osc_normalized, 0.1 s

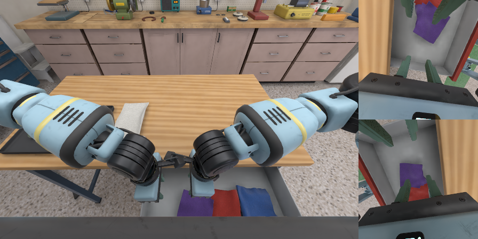R 303 -41 902, 1 15 -99, 100 0 1, 41. L 291 59 901, -1 -15 -99, -100 1 1, 39. Base. Head 0 49. Camera 167 -1 1360, 66 0 -75, 0 -100 0

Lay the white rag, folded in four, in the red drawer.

[0.000, 0.000, 0.000, 0.000, 0.000, 0.000, 0.26, 0.000, 0.000, 0.000, 0.000, 0.000, 0.000, 0.30, -0.003, 0.098, 0.000, 0.000, 0.000]
